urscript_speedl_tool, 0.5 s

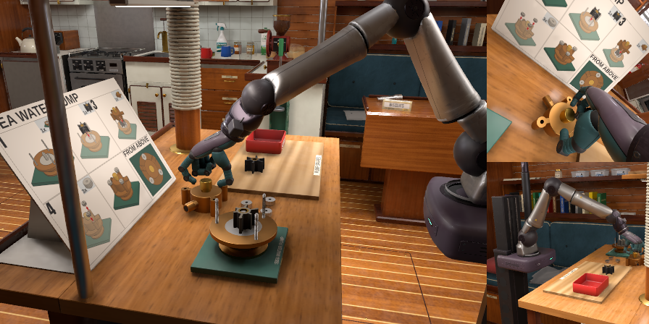R -80 384 845, -1 100 0, -98 -1 21, 31, tips 15 15 108, 16 79 108, 6 43 70, -10 40 61, -22 40 55. Base. Camera 432, 0 36 93, 100 -1 0

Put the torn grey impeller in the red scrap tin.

speedl(in_tool([-0.001, 0.000, -0.073, 0.02, -0.01, 0.00]), a=5)
rq_move(175)
set_thumb([0.000, 0.000, 0.000])
set_index([0.000, 0.000, 0.000])
set_middle([0.000, -0.001, 0.003])
set_ring([0.000, 0.001, 0.005])
set_little([0.000, 0.000, 0.003])
set_base([0.000, 0.000, 0.000])
